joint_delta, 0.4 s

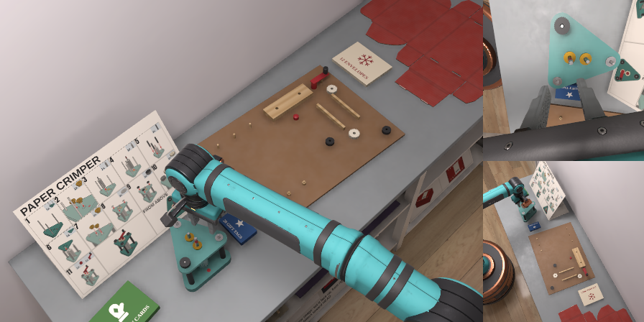R joints -34 -4 99 1 85 83, 522 309 210, 0 1 -100, 76 65 0, 38. Camera -152 376 1403, 55 -14 -82, -34 -94 -7

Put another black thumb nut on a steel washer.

R634505530497468123500
